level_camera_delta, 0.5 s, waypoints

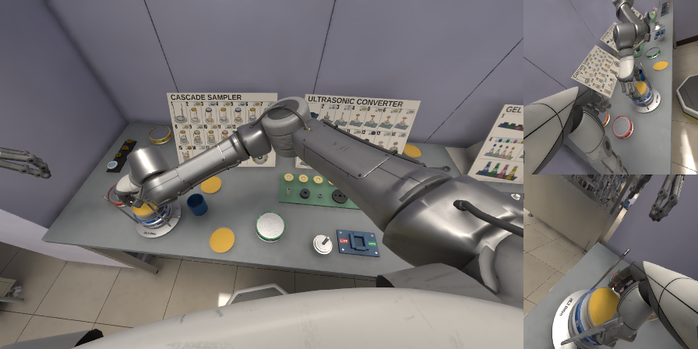R -382 570 297, -2 100 0, -99 -2 16, 78, tips 11 2 134, 25 96 136, 7 97 135, -10 90 132. L -617 413 265, 0 100 0, -78 0 -63, 104, tips 8 12 132, 25 -114 134, 7 -114 134, -12 -114 130. Base. Camera 1483, 0 81 59, 100 0 0

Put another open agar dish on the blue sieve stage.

R500516499501500500485t498522500i499488500m500491499r499498500 L500500500t500500500m500500500 B500500500
